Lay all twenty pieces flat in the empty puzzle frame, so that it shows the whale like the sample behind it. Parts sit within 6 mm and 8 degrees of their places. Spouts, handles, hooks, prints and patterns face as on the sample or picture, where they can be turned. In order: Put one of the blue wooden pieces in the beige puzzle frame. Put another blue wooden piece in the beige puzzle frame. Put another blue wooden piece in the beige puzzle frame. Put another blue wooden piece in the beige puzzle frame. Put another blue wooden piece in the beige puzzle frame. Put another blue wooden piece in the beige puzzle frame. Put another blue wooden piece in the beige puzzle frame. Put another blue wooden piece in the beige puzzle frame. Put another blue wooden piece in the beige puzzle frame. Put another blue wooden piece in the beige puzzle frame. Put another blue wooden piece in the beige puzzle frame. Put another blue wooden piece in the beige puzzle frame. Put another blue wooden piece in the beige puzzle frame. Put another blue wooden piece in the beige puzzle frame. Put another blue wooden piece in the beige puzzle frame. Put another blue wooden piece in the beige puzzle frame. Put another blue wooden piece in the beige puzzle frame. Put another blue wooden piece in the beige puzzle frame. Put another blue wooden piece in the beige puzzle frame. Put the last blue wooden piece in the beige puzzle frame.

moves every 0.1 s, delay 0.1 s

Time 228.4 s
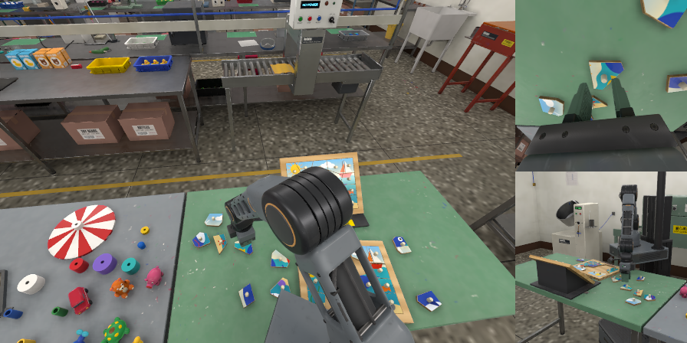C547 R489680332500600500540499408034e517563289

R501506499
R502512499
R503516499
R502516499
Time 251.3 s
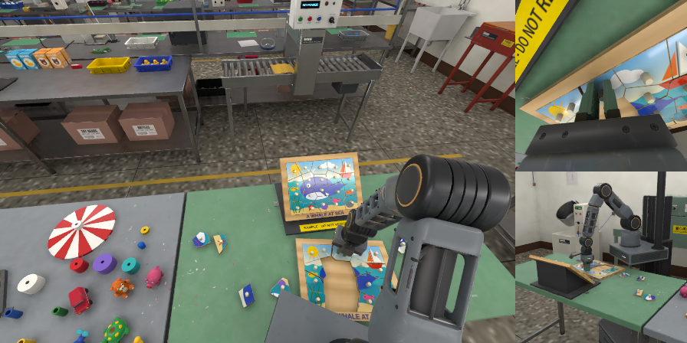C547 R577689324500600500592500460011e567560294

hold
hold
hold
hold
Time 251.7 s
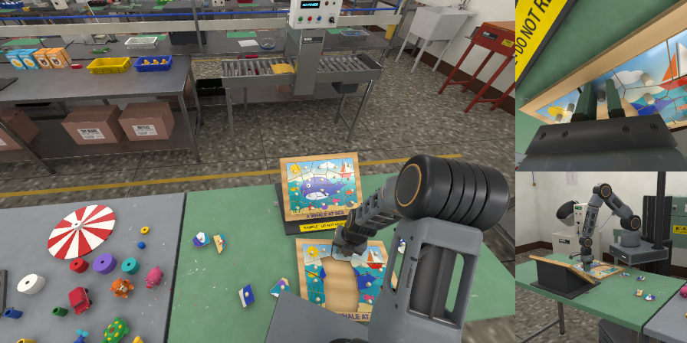C547 R577689324500600499592500460022e567560294

hold
R500492500
R500484500500501500512
R504479500500505500500
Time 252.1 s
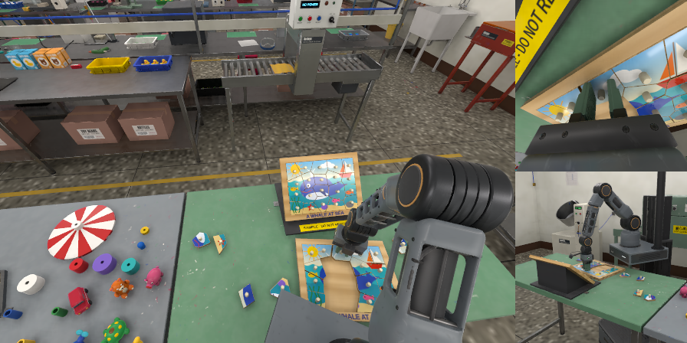C547 R577687324500600500592500460022e567559293

R511478501500511500500
R524479503500517500500
R536482504500522500500
R544490504500524500500
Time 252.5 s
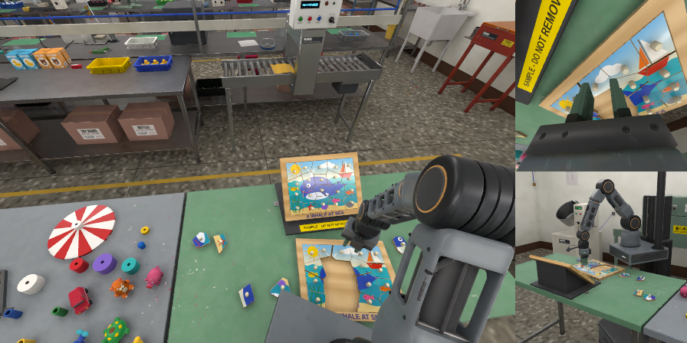C547 R584678325500600500582500443033e568554287

R547496505500523500500
R549499506500523500500
R549500506500524499500
R549500505500524499500
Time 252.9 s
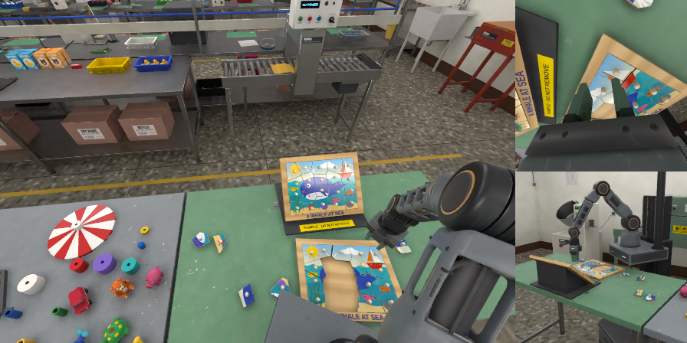C547 R605676328499600500556500417034e577556285

R548500505500523500500
R548501505500523500500
R547504505500523499500
R539507504500523499500
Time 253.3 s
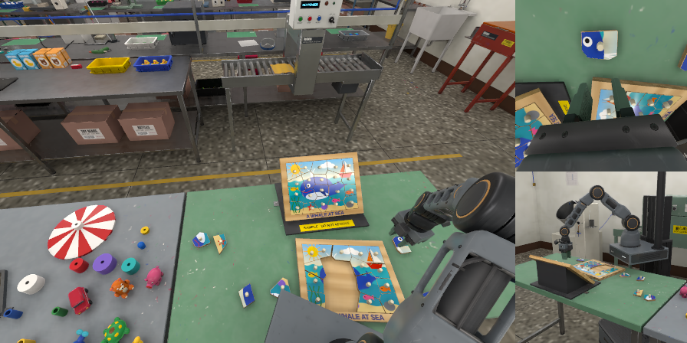C547 R626676330499600500524500403034e588563286

R529509503500523499500
R516509502500518499500
R507507502500512500500
R502504501500506500500
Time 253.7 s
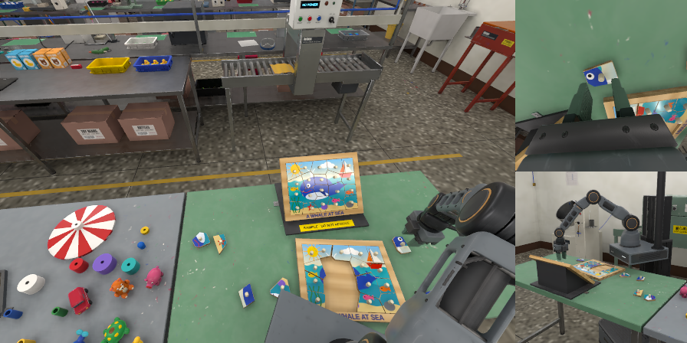C547 R637680331500600500494500400034e595570287

hold
hold
hold
R501506499
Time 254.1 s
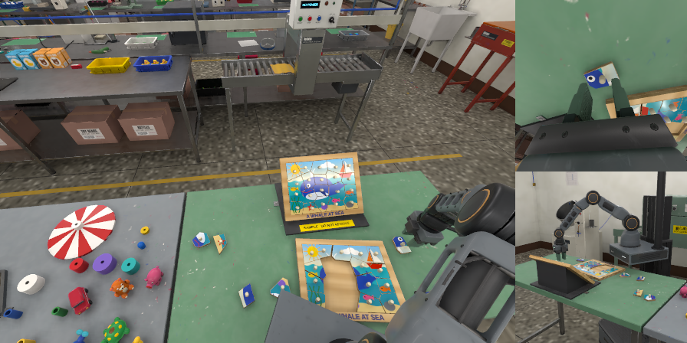C547 R637681331500600500490500400034e595571287

R501512499
R501515499
R500515500
R500515500
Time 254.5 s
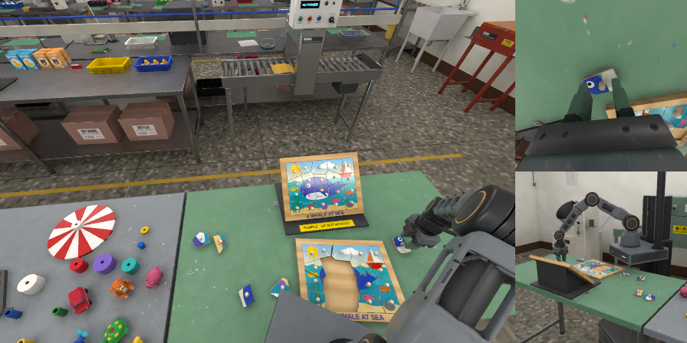C547 R637686331500600500491500400034e597573288

R500512500500500500486
R500509500
R501505500
hold
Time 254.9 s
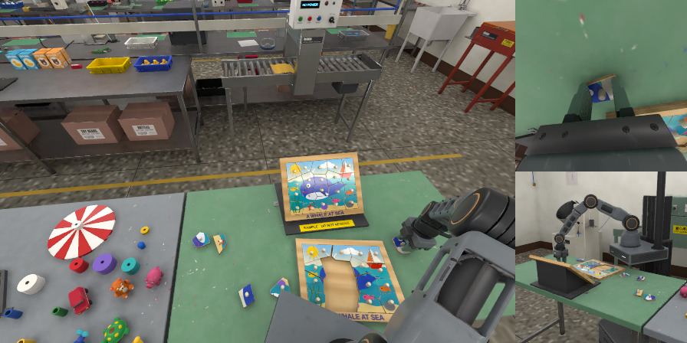C547 R637690331500600500491500400034e598577290

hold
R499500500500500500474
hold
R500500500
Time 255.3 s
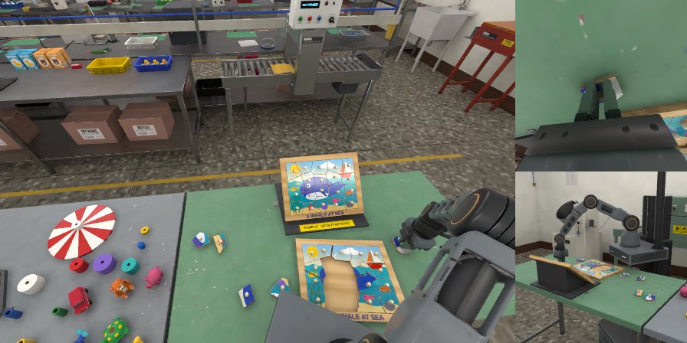C547 R637691331500600500491500400012e598577290

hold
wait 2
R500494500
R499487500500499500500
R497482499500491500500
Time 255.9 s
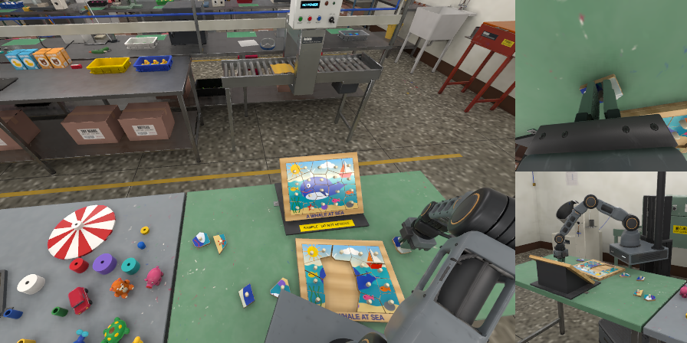C547 R637690331500600500491500400011e598577290

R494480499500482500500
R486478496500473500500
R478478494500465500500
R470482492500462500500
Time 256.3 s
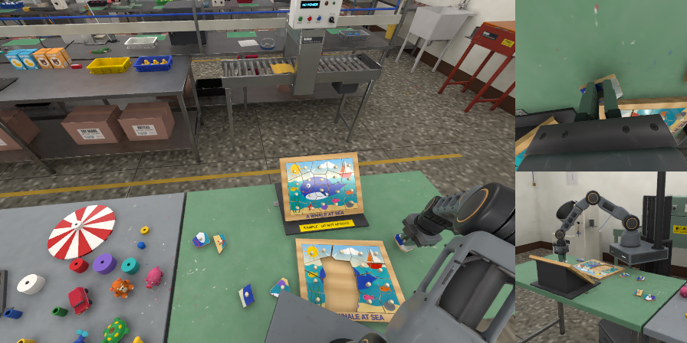C547 R634681330500600500516500401012e594570287

R466489492500462500500
R464495491500462500500
R462498490500462501500
R462500490499462501500
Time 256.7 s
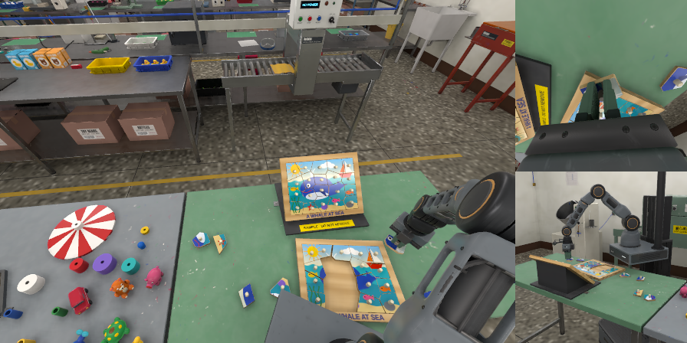C547 R618676326501600500572500431011e584559284

R463500491499462500500
R463500491500462500500
R463500490500462500500
R463500490500461501500
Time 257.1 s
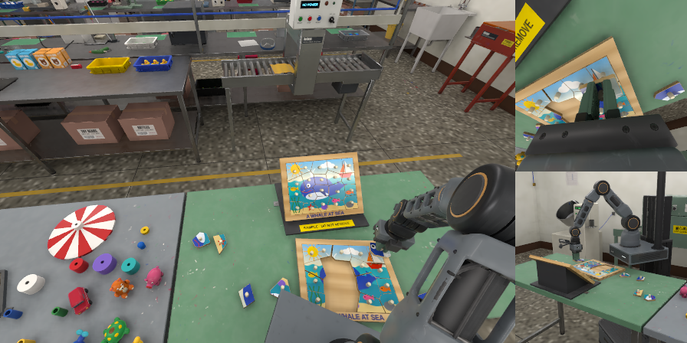C547 R604676322501600500597499474011e578555283

R463500491500461501500
R463500490500462500500
R463500490500462500500
R462500490500462500500
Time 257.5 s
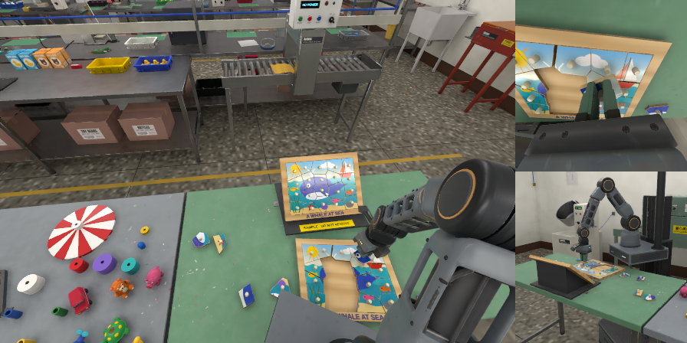C547 R587676318500600500595499532011e570551281

R463501491500462501500
R463503491500462501500
R465506491499462500500
R471509492499462500500
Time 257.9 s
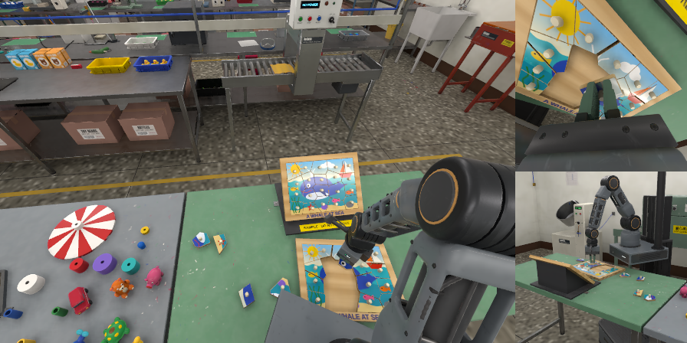C547 R569677313500600500556500583011e560548281

R479511495500464501500
R489510497500471501500
R496507499500480500500
R499503500500490500500
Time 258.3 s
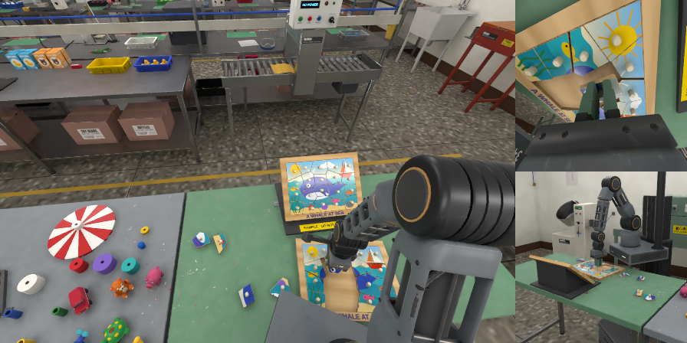C547 R562680311500600500514500599011e557550284

hold
hold
R501505499500500496500
R500511499501500493500
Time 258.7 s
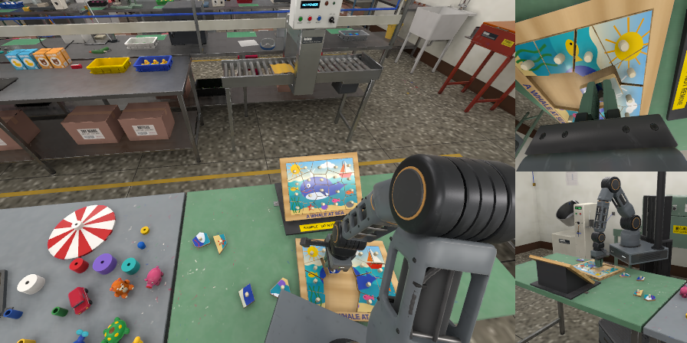C547 R561681311500600500505500600011e557551285

R499511500
R499508500
R500506500
R500505500
